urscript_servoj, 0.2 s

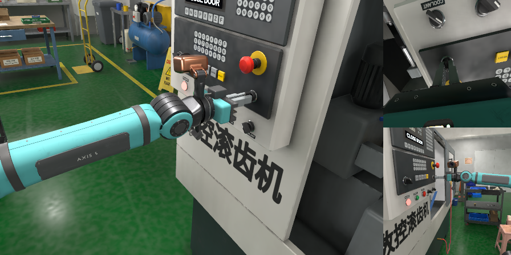R joints -3 -21 105 14 6 -14, 655 37 1309, 100 8 0, -8 100 0, 9. Camera 183 -511 1606, 44 76 -48, 88 -48 5
servoj([-0.0526, -0.3650, 1.8363, 0.2456, 0.1018, -0.2462])
rq_move(235)

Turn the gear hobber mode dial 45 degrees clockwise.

servoj([-0.0519, -0.3639, 1.8337, 0.2393, 0.1086, -0.2324])
rq_move(181)
